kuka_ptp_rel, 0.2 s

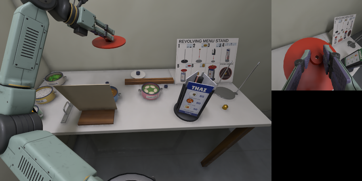R joints -59 90 43 87 76 85 -4, 801 65 376, 54 -60 -59, -59 -77 25, 31. Torso joints 615. Base. Camera 239 -8 551, 74 -7 -67, -9 -100 0

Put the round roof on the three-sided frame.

PTP_REL {A1 1.36, A2 0.35, A3 -0.06, A4 5.90, A5 1.11, A6 -0.97, A7 -6.69}
GRIP(20.0)
SET_torso({t1 -3.5})
